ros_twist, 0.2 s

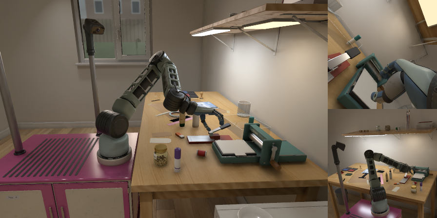R 753 -256 126, 46 -27 -85, 88 2 47, 44, tips 13 11 105, 18 68 105, 3 68 105, -11 68 102, -24 70 92. Camera 488 -1070 469, 5 95 -30, 100 -5 0

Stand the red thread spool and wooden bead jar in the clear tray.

twist: {linear: {x: -0.045, y: -0.014, z: -0.014}, angular: {x: -0.38, y: 0.26, z: 0.57}}
gripper: {position: 0.044}
thumb: {thumb_x: 0.000, thumb_y: 0.000, thumb_z: 0.000}
index: {index_x: 0.000, index_y: 0.000, index_z: 0.000}
middle: {middle_x: 0.000, middle_y: 0.000, middle_z: 0.000}
ring: {ring_x: 0.000, ring_y: 0.000, ring_z: 0.000}
little: {little_x: 0.000, little_y: 0.000, little_z: 0.000}
